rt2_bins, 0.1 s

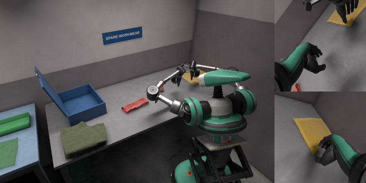R 694 -112 94, 4 -5 -100, 70 -71 6, 43, tips 15 18 124, 21 76 125, 4 76 125, -12 77 121, -28 78 109. L 562 113 132, 0 0 -100, -100 10 0, 36, tips 15 -21 124, 21 -72 126, 4 -72 125, -12 -73 122, -28 -75 109. Base. Camera -775 738 1003, 82 -15 -55, -21 -98 -4

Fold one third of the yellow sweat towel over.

0 133 125 121 129 129 119 139 128 128 128 128 128 128 128 128 128 128 128 128 128 128 128 128 128 128 128 128 128 158 128 128 128 128 128 128 128 128 128 128 128 128 128 128 128 128 128 128
